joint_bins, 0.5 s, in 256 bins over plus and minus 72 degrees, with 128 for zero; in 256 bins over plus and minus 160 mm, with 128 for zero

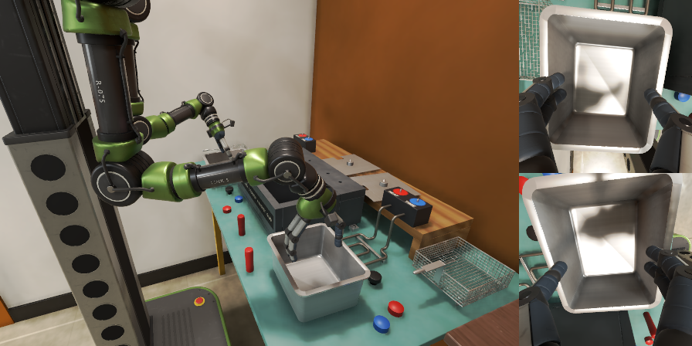R joints 24 -13 115 11 -64 155, 422 -364 884, -1 -8 -100, -100 4 0, 104, tips 0 -61 145, 12 60 147, -12 60 147. L joints 36 -16 116 45 -108 58, 379 315 885, 33 0 -95, 0 -100 0, 105, tips 0 62 145, 12 -61 146, -12 -61 146. Torso joints 702. Base. Camera 136 -801 1321, 30 85 -43, 94 -34 -3

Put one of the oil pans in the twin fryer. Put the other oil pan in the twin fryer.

127 128 117 128 140 126 255 128 116 128 128 138 128 128 138 128 128 128 116 126 136 120 255 128 140 128 128 117 128 128 117 128 128 128 128 128
